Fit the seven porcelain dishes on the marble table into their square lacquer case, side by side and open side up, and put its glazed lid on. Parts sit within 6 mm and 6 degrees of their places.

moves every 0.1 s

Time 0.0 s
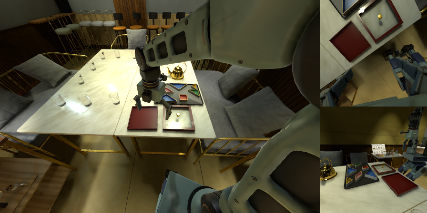C548 R494609328500600500592499461138e536505259

hold
B503502504
B510508515
B519516529
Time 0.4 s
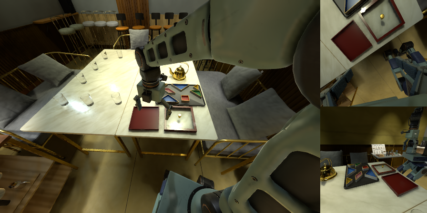C548 R494609328500600500592500461138e536505259

B528524543
B535530553
B538533559
B539534560
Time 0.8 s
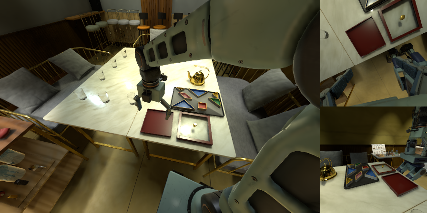C548 R494609328500600499592499461138e537505256

B536532557
B533529552
B527523542
B518515528
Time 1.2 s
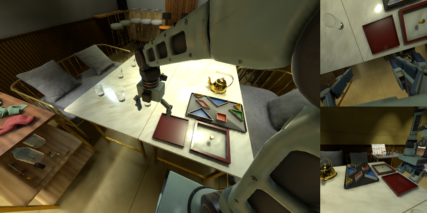C548 R494609328501600499592499461138e536505259

B508507513
hold
hold
hold
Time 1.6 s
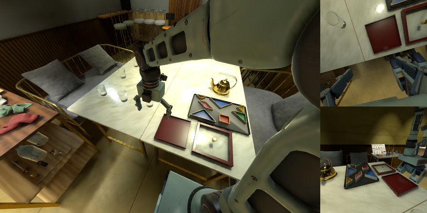C548 R494609328500600500592499461138e536505259

hold
R506502503500499500460
R512503507500498500460
R519505512500496500460
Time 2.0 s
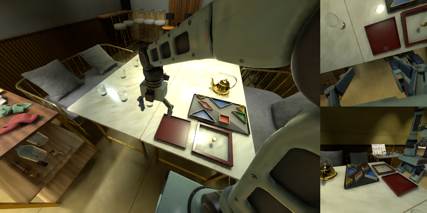C548 R497610330500600499593499463122e537505259

R525507515500493500460
R531509518500486500460
R535509520500480500460
R536510521501475500460
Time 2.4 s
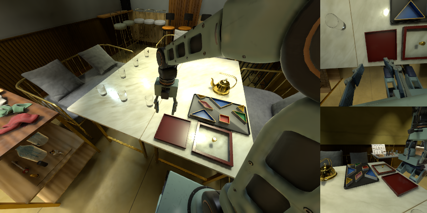C548 R511613338500600499599500487064e539506263

R534510521501472499460
R532510519500470499465
R531509519500469499500
R529509517501468500500
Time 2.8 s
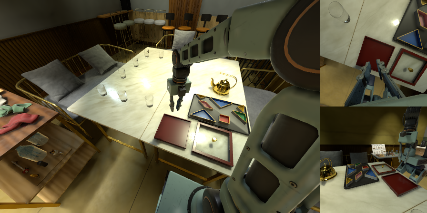C548 R524617345500600499597500526022e543508269

R527509516501468500500
R527509516501468499500
R527510516500467499500
R527510516500467500500
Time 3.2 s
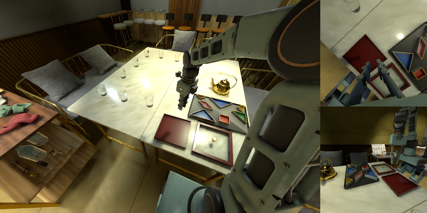C548 R537622353500600500568500573022e549510275

R527511515500467500500
R527511515501468500500
R527511516501468499500
R529512517501468499500
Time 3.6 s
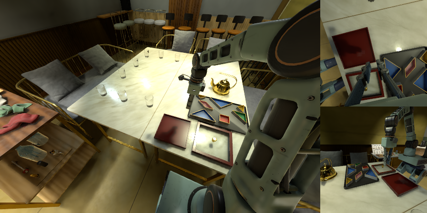C548 R550627360500600500526500597022e556515282

R529514518500468500500
R531516518500470500500
R532518519501471500500
R535521520501474499500
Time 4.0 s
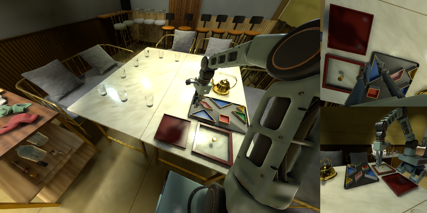C548 R564634368500600500481500598022e566522289

R536524521500478499500
R533526519500485500500
R530528517501492500500
R524526514
